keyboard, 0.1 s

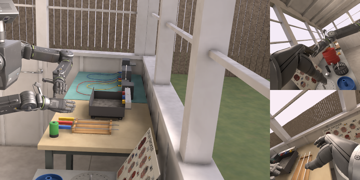R -296 513 1414, 21 34 91, 97 0 -23, 64, tips 13 1 105, 18 78 106, 3 78 105, -10 78 102, -23 79 90. L -376 529 1550, 3 69 -72, -37 68 63, 81, tips 13 10 103, 18 -89 104, 3 -90 105, -11 -90 102, -24 -88 86. Base. Camera 753, 2 29 96, 100 -7 0

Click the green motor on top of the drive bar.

L> a1 f19 w6 q5 j10
